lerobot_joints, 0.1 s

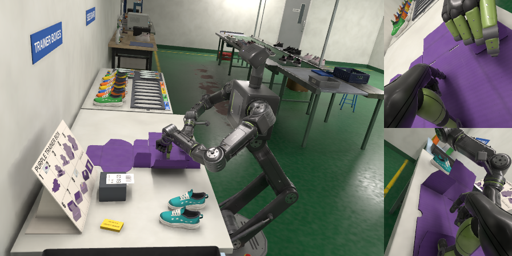R joints 28 54 -60 127 66 -31 -19, 323 -42 29, 12 38 -92, 27 88 40, 37, tips 14 12 114, 15 84 116, 6 43 74, -10 40 66, -21 39 60. L joints 54 28 -68 93 77 -61 -30, 447 7 12, 0 -1 -100, -12 99 -1, 72, tips 15 13 123, 15 -104 124, 6 -43 74, -10 -41 66, -21 -39 60. Torso joints 394. Base. Camera 637 1528 839, -19 -90 -39, -98 15 12
{"right_j1.pos": 27.8, "right_j2.pos": 53.8, "right_j3.pos": -60.0, "right_j4.pos": 126.6, "right_j5.pos": 65.9, "right_j6.pos": -31.4, "right_j7.pos": -18.9, "right_grip.pos": 39, "right_thumb_x.pos": 14.1, "right_thumb_y.pos": 11.6, "right_thumb_z.pos": 114.2, "right_index_x.pos": 14.6, "right_index_y.pos": 84.2, "right_index_z.pos": 115.9, "right_middle_x.pos": 6.1, "right_middle_y.pos": 43.4, "right_middle_z.pos": 74.2, "right_ring_x.pos": -9.9, "right_ring_y.pos": 40.2, "right_ring_z.pos": 66.3, "right_little_x.pos": -21.3, "right_little_y.pos": 39.1, "right_little_z.pos": 59.8, "left_j1.pos": 54.4, "left_j2.pos": 28.3, "left_j3.pos": -67.6, "left_j4.pos": 93.1, "left_j5.pos": 77.2, "left_j6.pos": -61.0, "left_j7.pos": -29.9, "left_grip.pos": 75, "left_thumb_x.pos": 14.6, "left_thumb_y.pos": 13.3, "left_thumb_z.pos": 122.6, "left_index_x.pos": 15.0, "left_index_y.pos": -103.8, "left_index_z.pos": 124.3, "left_middle_x.pos": 6.1, "left_middle_y.pos": -43.5, "left_middle_z.pos": 74.4, "left_ring_x.pos": -9.7, "left_ring_y.pos": -40.7, "left_ring_z.pos": 66.1, "left_little_x.pos": -21.5, "left_little_y.pos": -39.2, "left_little_z.pos": 59.5, "t1.pos": 394.3, "forward.pos": 0.0, "left.pos": 0.0, "turn_left.pos": 0.0}

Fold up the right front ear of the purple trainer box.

{"right_j1.pos": 27.6, "right_j2.pos": 53.4, "right_j3.pos": -60.5, "right_j4.pos": 125.6, "right_j5.pos": 66.8, "right_j6.pos": -30.3, "right_j7.pos": -20.3, "right_grip.pos": 43, "right_thumb_x.pos": 17.2, "right_thumb_y.pos": 7.5, "right_thumb_z.pos": 116.2, "right_index_x.pos": 14.6, "right_index_y.pos": 84.2, "right_index_z.pos": 115.9, "right_middle_x.pos": 6.1, "right_middle_y.pos": 43.4, "right_middle_z.pos": 74.3, "right_ring_x.pos": -9.9, "right_ring_y.pos": 40.3, "right_ring_z.pos": 66.6, "right_little_x.pos": -21.4, "right_little_y.pos": 38.5, "right_little_z.pos": 59.4, "left_j1.pos": 52.7, "left_j2.pos": 28.2, "left_j3.pos": -68.0, "left_j4.pos": 91.5, "left_j5.pos": 77.4, "left_j6.pos": -59.6, "left_j7.pos": -31.9, "left_grip.pos": 59, "left_thumb_x.pos": 15.8, "left_thumb_y.pos": -10.8, "left_thumb_z.pos": 127.6, "left_index_x.pos": 15.9, "left_index_y.pos": -91.7, "left_index_z.pos": 126.9, "left_middle_x.pos": 6.1, "left_middle_y.pos": -43.5, "left_middle_z.pos": 74.5, "left_ring_x.pos": -9.8, "left_ring_y.pos": -40.7, "left_ring_z.pos": 66.2, "left_little_x.pos": -21.4, "left_little_y.pos": -39.5, "left_little_z.pos": 58.9, "t1.pos": 393.5, "forward.pos": 0.0, "left.pos": 0.0, "turn_left.pos": 0.0}
